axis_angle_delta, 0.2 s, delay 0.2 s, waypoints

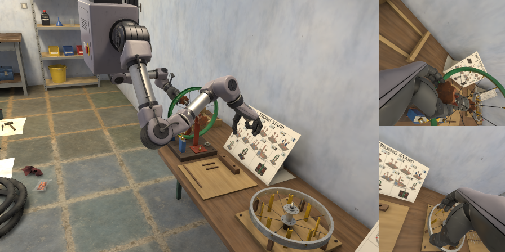R 441 -419 361, 0 0 -100, 93 -37 0, 64, tips 14 7 124, 24 86 125, 5 87 126, -11 40 66, -27 38 60. L 498 263 252, -8 -99 -7, -75 1 67, 51, tips 16 -13 124, 23 -80 125, 5 -79 125, -12 -43 56, -28 -41 51. Base. Camera -267 -1247 871, 43 80 -42, 89 -45 6

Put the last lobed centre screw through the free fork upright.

right position: 0.0 -0.1 0.1; rotation: 0.35 0.93 -0.04 0.4; gripper: 6.6; thumb: 0.0 0.0 0.0; index: 0.0 0.0 0.0; middle: 0.0 0.0 0.0; ring: 0.0 0.1 -0.1; little: 0.0 0.0 0.0
left position: -0.3 -0.2 -3.0; rotation: -0.66 0.40 0.64 7.4; gripper: 3.6; thumb: 0.4 -3.5 -0.9; index: -0.2 2.0 -0.4; middle: 0.0 1.7 -0.5; ring: 0.0 0.0 0.0; little: 0.0 0.1 0.0
base: 0.0 0.0 0.0
